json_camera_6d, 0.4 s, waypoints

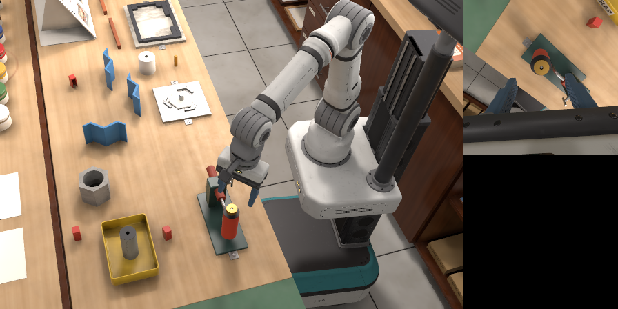R 12 95 1297, -13 68 72, -89 -40 22, 70. Camera 1256, 7 -64 -77
{"arm": {"position": [0.012, 0.095, 1.297], "rotation": [-0.432, 0.613, -0.662, -0.893, -0.396, 0.215], "gripper": 0.070}}

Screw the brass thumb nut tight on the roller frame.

{"arm": {"position": [0.039, 0.054, 1.297], "rotation": [-0.318, 0.430, -0.845, -0.898, -0.422, 0.123], "gripper": 0.070}}
